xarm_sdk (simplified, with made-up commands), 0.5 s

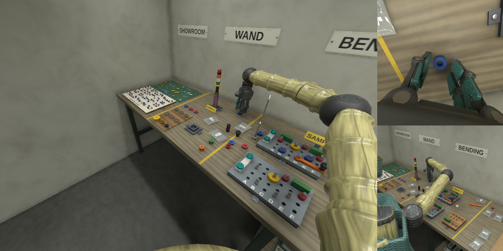R 930 -503 823, 1 0 -100, 100 6 1, 45. Base. Head -9 37. Camera 136 -14 1323, 79 -12 -60, -15 -99 0
arm.set_servo_cartesian([930.4, -503.1, 823.1, 179.5, 0.0, 93.3])
arm.set_gripper_position(338)
base.move(0.0, 0.0, 0.0)
head.move(-8.6, 36.9)

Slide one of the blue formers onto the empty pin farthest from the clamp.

arm.set_servo_cartesian([930.1, -501.7, 805.3, 179.5, 0.0, 93.3])
